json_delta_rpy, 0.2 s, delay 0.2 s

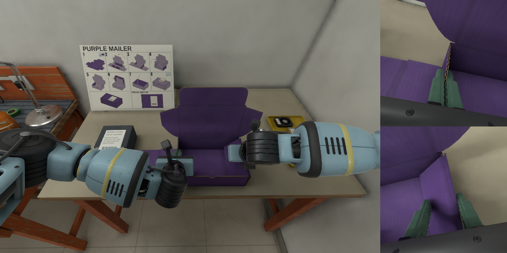R 492 -170 57, 46 -1 -89, -1 -100 0, 43. L 514 45 47, 84 -1 -54, 0 -100 1, 2. Base. Head 0 47. Camera 172 0 555, 68 0 -73, 0 -100 0

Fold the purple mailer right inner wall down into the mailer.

{"right": {"position": {"x": 0.0, "y": -5.1, "z": -5.3}, "rotation": {"roll": -0.8, "pitch": -0.2, "yaw": 0.2}, "grip": 0.19}, "left": {"grip": 0.00}}
